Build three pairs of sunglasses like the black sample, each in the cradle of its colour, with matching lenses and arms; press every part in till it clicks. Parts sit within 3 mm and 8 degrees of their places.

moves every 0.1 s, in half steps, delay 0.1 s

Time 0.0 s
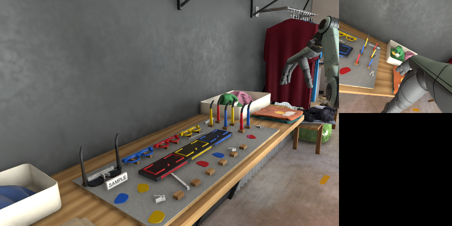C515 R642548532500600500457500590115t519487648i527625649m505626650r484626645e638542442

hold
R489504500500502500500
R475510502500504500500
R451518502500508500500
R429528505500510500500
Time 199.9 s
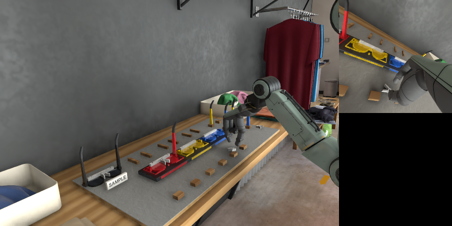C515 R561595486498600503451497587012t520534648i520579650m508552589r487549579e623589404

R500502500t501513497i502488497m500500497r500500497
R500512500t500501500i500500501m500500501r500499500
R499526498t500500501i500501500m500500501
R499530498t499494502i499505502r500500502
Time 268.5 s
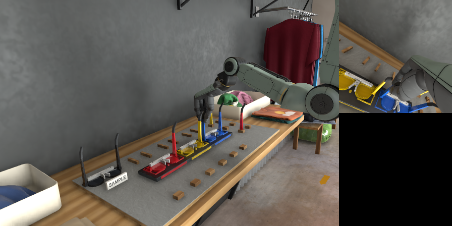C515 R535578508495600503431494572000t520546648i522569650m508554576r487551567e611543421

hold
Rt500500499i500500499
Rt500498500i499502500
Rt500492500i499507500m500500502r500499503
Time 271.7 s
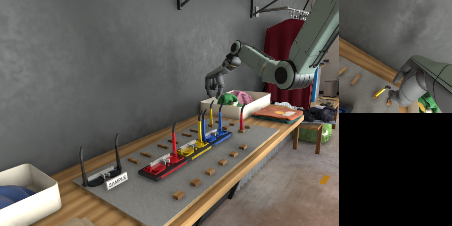C515 R555564563496600504433495574005t520538647i522572648m508552588r487549579e604529462

R494514502t499494502i499508502m500500502r500500501
R489528504
R487540505502502499500i499505501
R488546507
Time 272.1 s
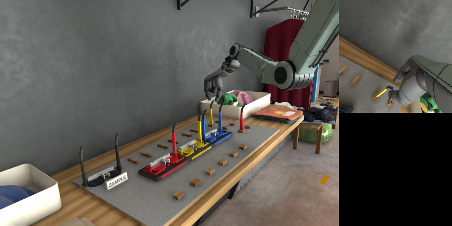C515 R554569564496600504433495574013t519534649i521579650m508552590r487549579e604529462

R490546506
R491540506
R494534502
R498528501
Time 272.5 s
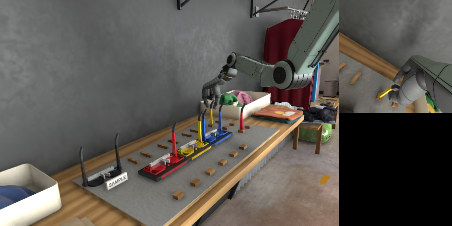C515 R552578565497600504433495574014t519533649i520580650m508552590r487549580e603529462

R500514500
R500504500
hold
Rt500503500i500499500
Rt500507500i500496500
hold
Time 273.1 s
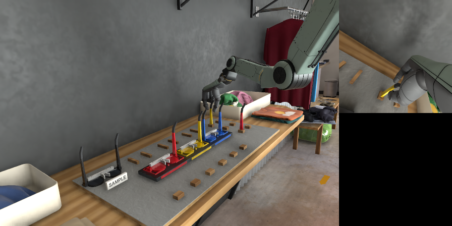C515 R551581565497600505433494574014t519533649i520579650m508552590r487549580e603529461

Rt500505500i500496500
Rt500505500i500496500
Rt500505500i500496500
Rt500505500i501496500
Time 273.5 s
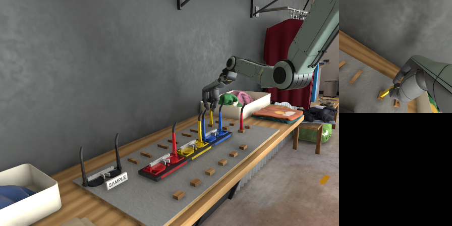C515 R551581565497600505433494574004t519541649i521574650m508552590r487549580e603529461

Rt500505500i501495500
Rt500503500
Rt501506498i501494498m500500499r500500499
Rt502513495i502488495m500499496r500500496
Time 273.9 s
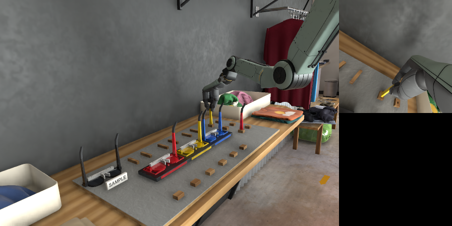C515 R551581565497600505433494574000t519545649i522571651m508552590r487549580e603529461

Rt502519492i503482493
Rm500500496r500500496
R500492500t502518493m500500496r500500497
R500484500m500500496r500500497
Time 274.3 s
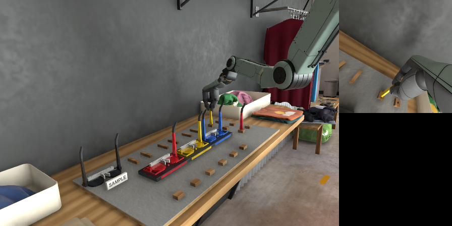C515 R551581565497600505433494574000t520546648i522570650m508552586r487549575e603529461

R500478500m500500496r500501497
R500476500
R500474500m500500496r500501497
R500476500
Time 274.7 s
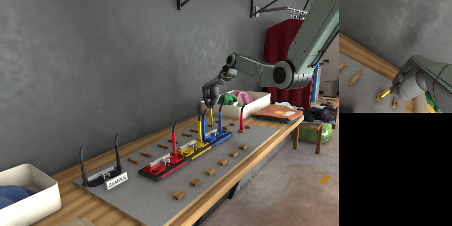C515 R551577565497600505433494574000t520547648i522570650m508552581r487550572e603529462

R500486500m500500497r500501497
Rm500501498
hold
Rm500502498r500501499
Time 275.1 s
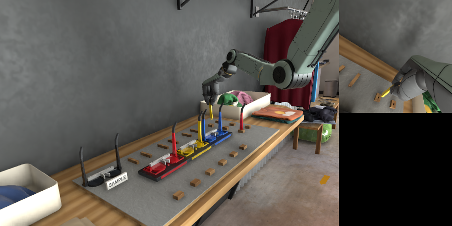C515 R551573565497600505433494574000t520547648i522570650m508553577r487551568e603528462

R499500498
R490500487
R477500470
R457498448
R438496428
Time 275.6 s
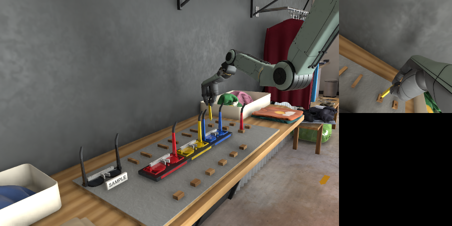C515 R549574562497600505433494574000t520547648i522570650m508554576r487552567e602530460

R429498410499500503500
R426500403
R426500398
R431498394499500503500
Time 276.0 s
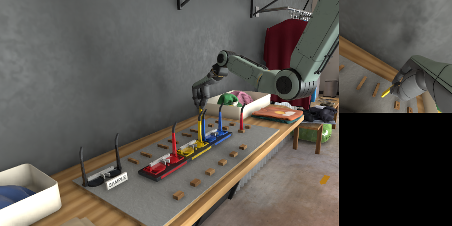C515 R534573544496600505434493574000t520547648i522570650m508554576r487552567e600535447

R437498392
R444500389
R449500385497500503500
R455498382
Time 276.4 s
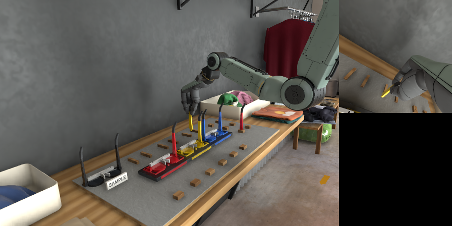C515 R520573520495600505434493575000t520547648i522570650m508554576r487552567e600540433

R463498381
R467500382
R471500386499500503500
R475498400t503517494
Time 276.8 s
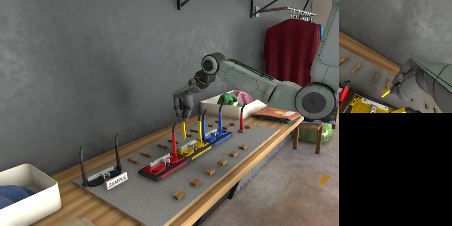C515 R511572493493600504434492575000t520547648i522570650m508554576r487552567e604542421

R481500426496498501500
R488500455
R494500481
hold
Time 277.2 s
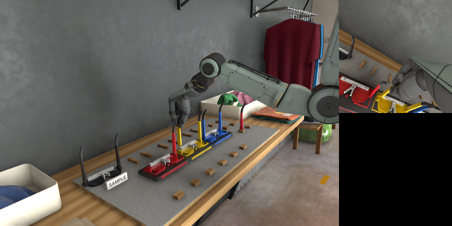C515 R507572476492600504434492575000t520546648i522570650m508554576r487552567e608543416

hold
hold
R502510499502498499500
R504522499
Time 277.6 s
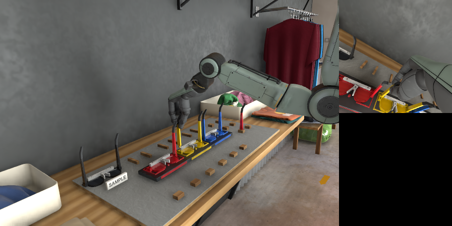C515 R507572476492600503434492575000t520546648i522570650m508554576r487552567e608543416

R504520499502498499500
R502512499
R500508500
R500506500
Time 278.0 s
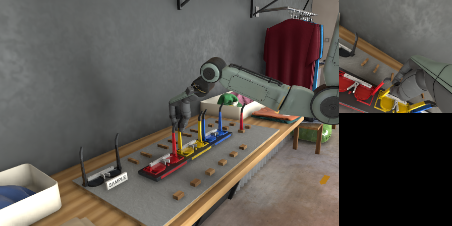C515 R508575475492600505433492574000t520546648i522570650m508554576r487552567e609544415

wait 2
R500500500
hold
Rt504521492i503479492
R500504500t506532485i506468484m500500501r500500501
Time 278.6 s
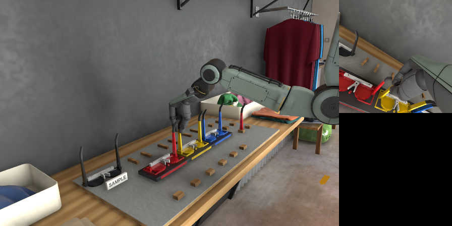C515 R508577475492600505433492574000t520546648i522570650m508554576r487552567e609544415

R500508500t506534484i507466483
R500510500t506535483
R500512500i507467483r500500499
R502516499
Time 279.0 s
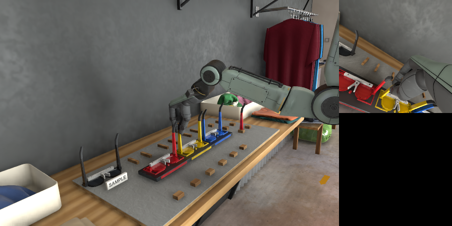C515 R507578475492600505433491574000t520547648i522569649m509554576r487552568e610544415

R502518499
hold
R503516501
hold
hold
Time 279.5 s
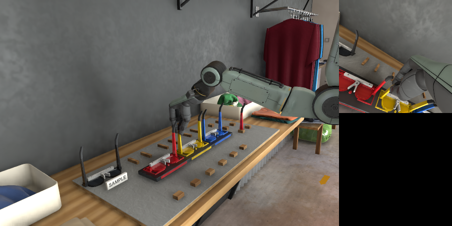C515 R507578475492600505433491574000t520547648i522569649m509554576r487552567e610544415

R500510500
R498504501t504526489i505474488m500500499
R498504501t501509497i501491497m500500499
Rt500500499i500501500m500500501
R500504500t500499500m500500501
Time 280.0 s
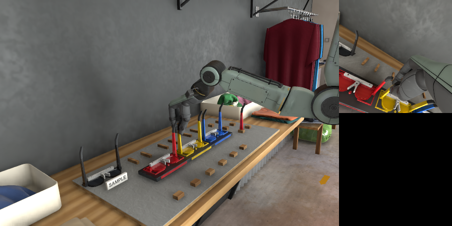C515 R507578476492600505433491574000t520547648i521570650m509554576r487552567e609544415

hold
Rt501500500i500500499
Rt501498500i500503500
Rt500491500i499508500m500500502r500499504
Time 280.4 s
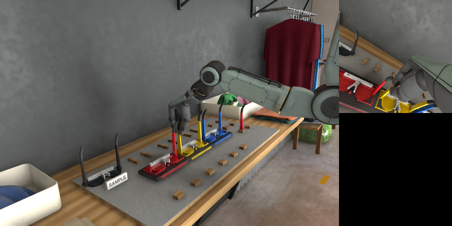C515 R507578476492600505433491574000t520544648i521572649m509554577r487552567e609544415

Rt499486500i498511500m500498508r500498506
Rt500490500i499507500m500499506r500499506
Rt500496500i500501500m500497506r500499507
Ri500498501m499499505r500499506
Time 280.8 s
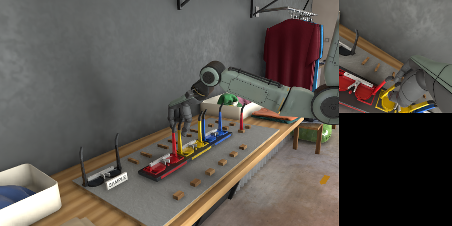C515 R507578476492600505433492574016t520532648i520582649m509553583r487550573e609544415

Rm499500505r500499505
Ri500499500m500500503
R500496500t500498501i500502500m500501502
R502484499t499494501i499505500
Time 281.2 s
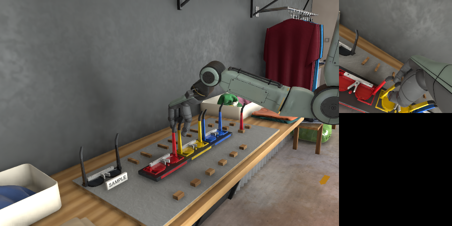C515 R507578476492600505433492574014t520532648i520580650m508551588r487549579e609544415

R503470497t500495500i499505500
R508456493
R511450491
R513448488
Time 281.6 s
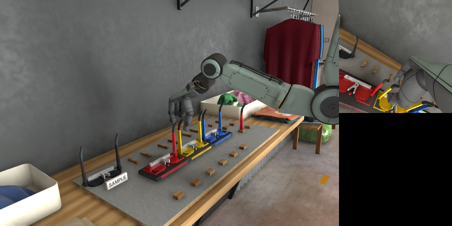C515 R508571474492600505433491574023t520527649i520585650m508552589r487549579e609544415

R513450490
R522458502
R533470517499500498500t500502500i500497500
R554484538t500505500i501494500
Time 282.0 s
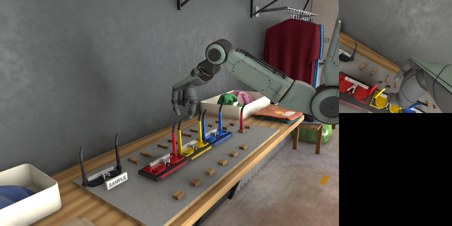C515 R513561474492600505433491574023t520527648i520585650m508552589r487549579e609544415

R576494560
R588498572499500498500i500496499
R591500575t500499500i500499500
R591500575501502497500t500501500i500498500
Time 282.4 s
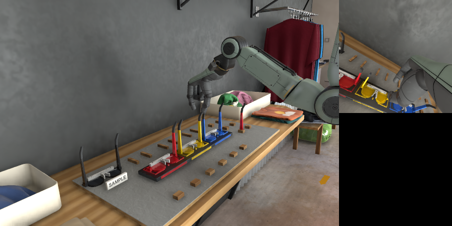C515 R529559487493600504433492573015t520532648i521579650m508552589r487549579e613544415

R593502575t501512497i502488497m500500498r500500498
R593502577501500497500t499500500i499500500m500500501r500499500
R594500578t499498501i499504501m500500501
R595500580500502496500r500500501
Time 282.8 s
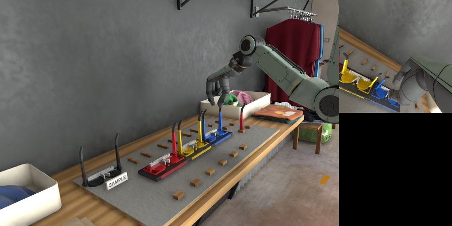C515 R550559504494600504433493574009t520536648i521575649m508552589r487548579e615544416

R597500580
R597500580
R594500578501500497500
R588506574
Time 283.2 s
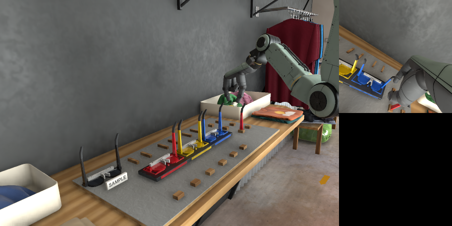C515 R571559522495600504433494574015t519532649i520579650m508552590r487548579e615543424

R581512567
R557520546
R529526525
R510518509
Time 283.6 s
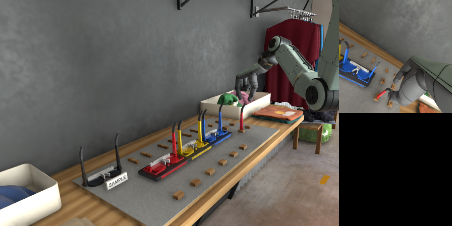C515 R587563534495600504433494574015t519532649i520579650m508552590r487548579e618541434

R501506502501502497500
hold
hold
R496514501
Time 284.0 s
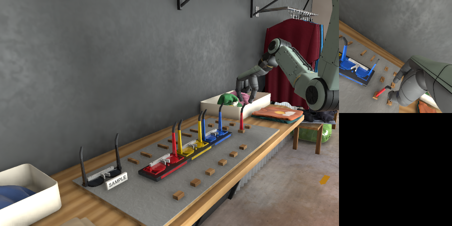C515 R587564535496600504433494574015t519532649i520579650m508552590r487548579e618541434

R491530506
R488540507502498499500
R486546508
R488546507
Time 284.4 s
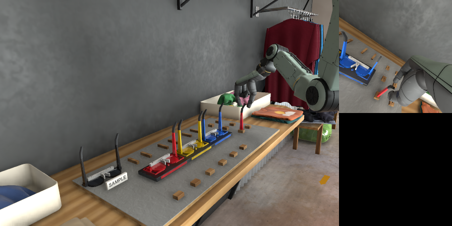C515 R585571536497600505433494574015t519532649i520579650m508552590r487548579e618541433

R493540505
R497534503
R498526501
R500514500
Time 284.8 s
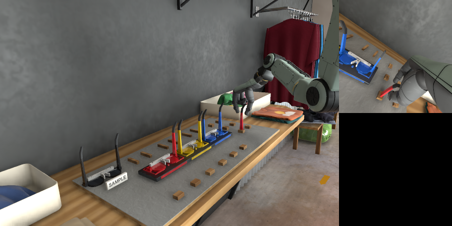C515 R584580537497600505433494574015t519532649i520579650m508552590r487548579e617542432

R500504500
hold
Rt500503500i500497500
Rt501507500i501494500
Ri501494500
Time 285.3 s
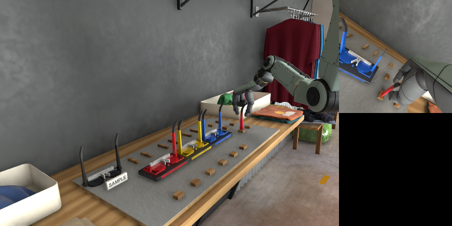C515 R584581537497600505433494574014t519533649i520579650m508552590r487548579e617542432

Rt500506500i501494500
Rt500505500i501494500
Rt499505500i500494500
Rt500505500i501494500
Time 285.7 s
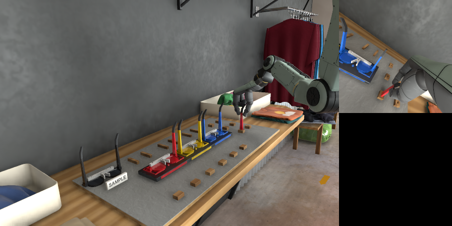C515 R584581537497600505433494574002t520541649i522571651m508552590r487548579e617542432

Rt500503499i500496499
Rt501510496i502490496m500500497r500500498
Rt502517494i503483493m500499496r500500496
Rt502519493i503482493
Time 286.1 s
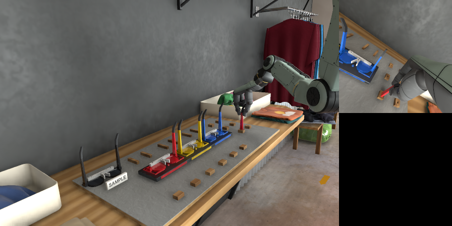C515 R584581537497600505433494574000t519543649i522568650m508552589r487549579e617542432

R500492500i503482493m500500496r500500496
R500484500t502519494m500500496r500500497
R500478500m500500496r500500497
R500476500m500500496r500501497
